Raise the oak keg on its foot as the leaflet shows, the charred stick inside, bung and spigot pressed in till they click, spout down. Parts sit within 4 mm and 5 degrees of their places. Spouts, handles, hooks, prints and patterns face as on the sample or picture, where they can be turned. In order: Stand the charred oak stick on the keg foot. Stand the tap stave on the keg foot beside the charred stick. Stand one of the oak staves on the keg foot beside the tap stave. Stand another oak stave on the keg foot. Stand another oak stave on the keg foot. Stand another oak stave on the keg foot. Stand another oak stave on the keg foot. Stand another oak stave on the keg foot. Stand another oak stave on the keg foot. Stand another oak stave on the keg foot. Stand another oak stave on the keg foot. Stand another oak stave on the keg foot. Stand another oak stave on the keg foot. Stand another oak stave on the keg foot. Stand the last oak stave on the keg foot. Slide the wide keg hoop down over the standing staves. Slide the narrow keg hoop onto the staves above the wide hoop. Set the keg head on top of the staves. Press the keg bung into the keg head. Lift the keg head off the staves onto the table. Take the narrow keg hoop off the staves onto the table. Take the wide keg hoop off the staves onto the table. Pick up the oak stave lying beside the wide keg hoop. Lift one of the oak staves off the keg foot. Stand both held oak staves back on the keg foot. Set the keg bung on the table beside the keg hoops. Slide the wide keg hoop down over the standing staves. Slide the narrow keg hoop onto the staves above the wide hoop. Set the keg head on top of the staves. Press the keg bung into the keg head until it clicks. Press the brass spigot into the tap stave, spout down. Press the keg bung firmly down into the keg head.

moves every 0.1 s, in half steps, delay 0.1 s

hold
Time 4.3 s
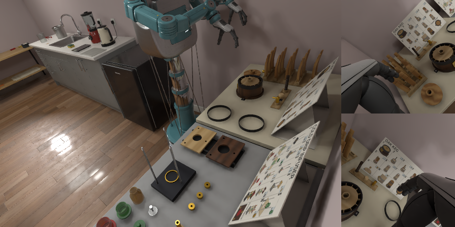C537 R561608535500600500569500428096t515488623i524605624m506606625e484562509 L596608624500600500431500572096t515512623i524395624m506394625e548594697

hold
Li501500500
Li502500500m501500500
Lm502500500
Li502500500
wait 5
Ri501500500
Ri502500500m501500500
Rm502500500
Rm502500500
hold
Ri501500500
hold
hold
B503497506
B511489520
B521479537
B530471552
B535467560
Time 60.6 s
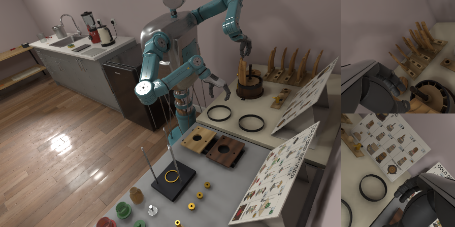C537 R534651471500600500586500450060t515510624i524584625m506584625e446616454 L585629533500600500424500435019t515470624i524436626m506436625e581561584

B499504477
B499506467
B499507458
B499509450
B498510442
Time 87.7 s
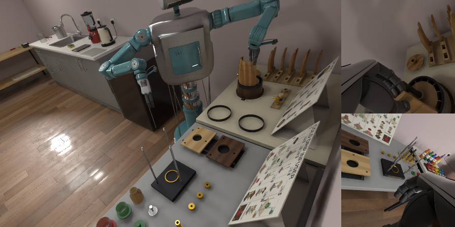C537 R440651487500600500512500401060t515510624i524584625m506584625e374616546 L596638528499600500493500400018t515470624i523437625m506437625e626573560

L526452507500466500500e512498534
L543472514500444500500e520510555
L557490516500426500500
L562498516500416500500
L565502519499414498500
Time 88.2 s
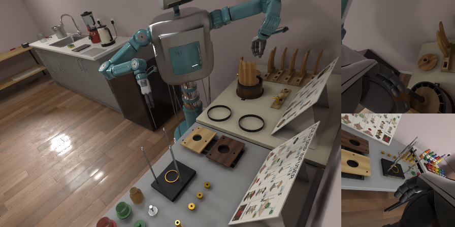C537 R440651487500600500512500401060t515510624i524584625m506584625e374616546 L606630530499600500539500408018t515470624i523437625m506437625e630576574

L565502519499414498500
L565502519499414498500
L564502517499412498500
L565502519501412497500
L565502519502414499500
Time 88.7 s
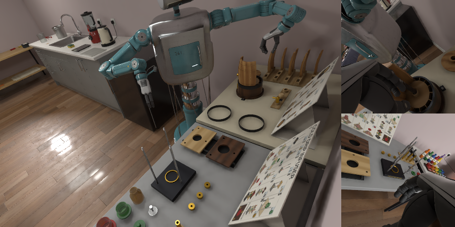C537 R440651487500600500512500401060t515510624i524584625m506584625e374616546 L623631535501600499593499464018t515470624i523437625m506437625e632587593

L565504519500414500500e492544555
L564504517499414498500e489548555
L563506518501414497500e486546552
L565508519501414497500
L565510519501412497500
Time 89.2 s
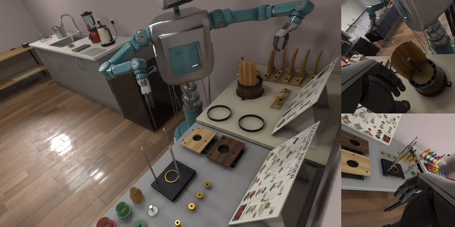C537 R440651487500600500512500401060t515510624i524584625m506584625e374616546 L641632540502600501591498542018t515470624i523437625m506437625e629598607

L565514519502412499500
L564518517502414499500e478532542
L564520517502414499500e478530537
L564522517502412499500e478524537
L565522519502412499500e479518535
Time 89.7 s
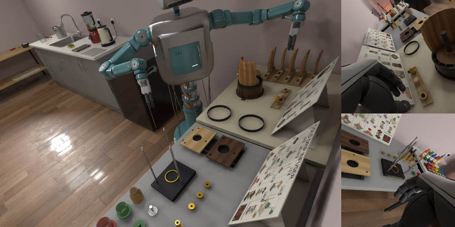C537 R440651487500600500512500401060t515510624i524584625m506584625e374616546 L658636545500600503532497595018t515470624i523437625m506437625e624605618

L565522519501414497500e483514529
L564522517501414497500e487508522
L564524517502414499500e490504516
L562524516500416500500e496500506
L555528515500426500500e499498503
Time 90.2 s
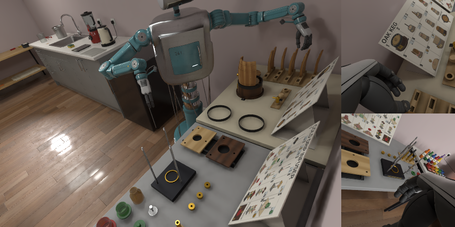C537 R440651487500600500512500401060t515510624i524584625m506584625e374616546 L675642550498600504455496589018t515470624i523437625m506437625e621607623

L544534512502440499500e501500497
L529542508502460499500
L514546502499480498500
L505542502500492500500
L500530500
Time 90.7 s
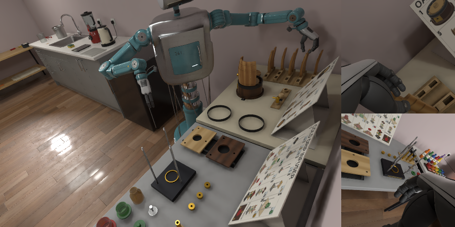C537 R440651487500600500512500401060t515510624i524584625m506584625e374616546 L684652552496600503424496564018t515470624i523437625m506437625e621608622

L499518498
L500508500
hold
hold
hold
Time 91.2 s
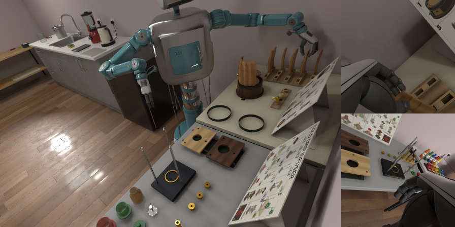C537 R440651487500600500512500401060t515510624i524584625m506584625e374616546 L684656552496600503423495564018t515470624i523437625m506437625e621608622

L499502498t500496500i500504500m500505500
hold
L500502500t500496500i500504500m500505500
L500502500t500496500i500504500m500505500
Lt500496500i500504500m500505500
Lt500496500i500504500m500506500
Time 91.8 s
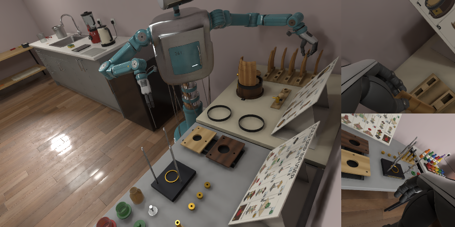C537 R440651487500600500512500401060t515510624i524584625m506584625e374616546 L684656552496600503423495564007t515466625i523443626m507444626e621608622

Lt500499500i501500500m500501499
L500498500t502478491i498510496m499510494
L500490500t506458476i496519490m498519487
L500476500t509448462i494527485m497527482
L500456500i495527485
L499438498500502500500t508451464i495528485e504490498
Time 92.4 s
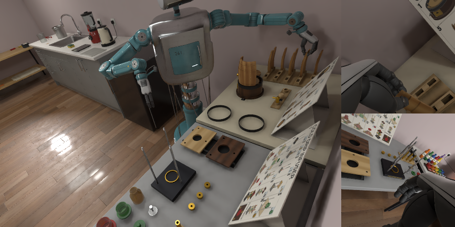C537 R440651487500600500512500401060t515510624i524584625m506584625e374616546 L684651552496600503423495564003t516462624i523444625m506445625e622607622

L491430495500510500500m497527482e506490495
L484432490500522500500e506490495
L470444484500542500500e504492496
L458458478500560500500e505494493
L447470475500574500500e506494490
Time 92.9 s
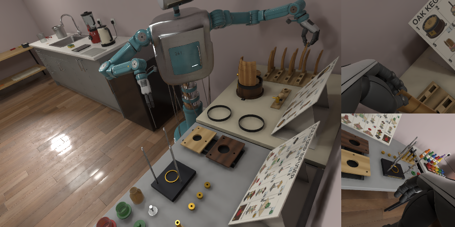C537 R440651487500600500512500401060t515510624i524584625m506584625e374616546 L679636550497600503440496580003t516462623i524444625m507445625e623605621

L441478476501580502500e508496485
L438484479501584502500e507498483
L436490483500584500500
L436494483500584500500
L434500484501584502500
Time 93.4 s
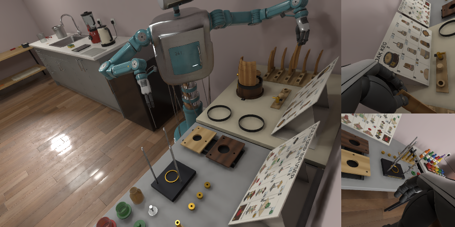C537 R440651487500600500512500401060t515510624i524584625m506584625e374616546 L663631544501600504510496599003t516462623i524444625m507445625e625603617

L434502484501584502500
L437502485501584502500e514484466
L437500485500584500500e516482461
L437500485500584500500e515478459
L434500484501584502500
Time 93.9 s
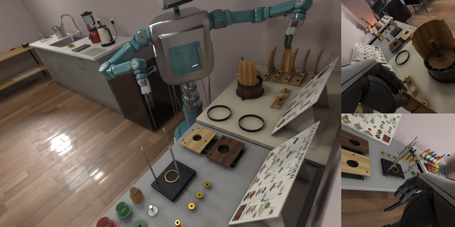C537 R440651487500600500512500401060t515510624i524584625m506584625e374616546 L646632540504600503577495564003t516462623i524444625m507445625e629598608

L434500484501584502500
L437500485500584500500
L437500485500584500500
L437500485501582502500
L437500485501582502500
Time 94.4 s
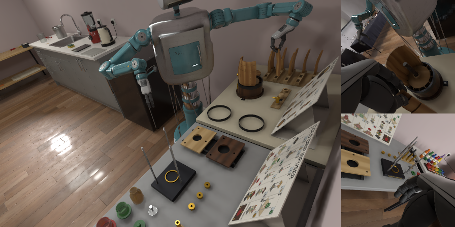C537 R440651487500600500512500401060t515510624i524584625m506584625e374616546 L629632536505600500600495492003t516462623i524444625m507445625e632588595

L437500485500584500500
L437500485500582500500
L439500485498576501500
L446498486499570503500e491468446
L456498488501558502500e490470453
